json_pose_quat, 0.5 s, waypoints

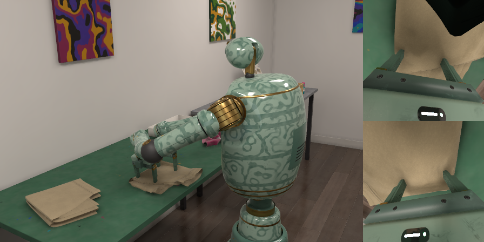R 526 -46 22, 1 -13 -99, 100 0 1, 95. L 532 120 23, 1 -16 -99, -100 0 -1, 95. Base. Camera -504 1403 764, 52 -81 -27, -84 -53 -3
{"right": {"position": [0.526, -0.046, 0.022], "rotation": [0.048, 0.705, 0.706, -0.042], "gripper": 0.095}, "left": {"position": [0.532, 0.120, 0.023], "rotation": [0.053, 0.704, -0.706, 0.058], "gripper": 0.095}, "base": [0.000, 0.000, 0.000]}

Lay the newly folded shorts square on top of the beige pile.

{"right": {"position": [0.517, -0.047, 0.017], "rotation": [0.046, 0.706, 0.705, -0.044], "gripper": 0.074}, "left": {"position": [0.523, 0.121, 0.017], "rotation": [0.054, 0.706, -0.704, 0.054], "gripper": 0.070}}
